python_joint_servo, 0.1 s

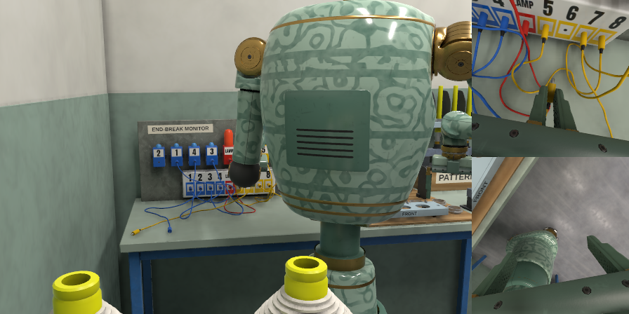R joints 37 50 -57 115 89 -110 90, 363 -242 133, 0 0 -100, 0 -100 0, 110. L joints -1 6 21 110 30 -93 40, 404 433 103, 43 26 -87, 51 -86 0, 11. Torso joints 414. Base. Camera -1039 -239 470, 88 45 -17, 45 -89 -1
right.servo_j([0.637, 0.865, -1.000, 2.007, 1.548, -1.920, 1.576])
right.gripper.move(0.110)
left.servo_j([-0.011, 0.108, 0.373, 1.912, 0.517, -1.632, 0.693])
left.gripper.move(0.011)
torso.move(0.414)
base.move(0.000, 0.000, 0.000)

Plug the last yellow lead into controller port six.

left.servo_j([0.146, 0.140, 0.339, 1.679, 0.421, -1.543, 0.726])
left.gripper.move(0.000)
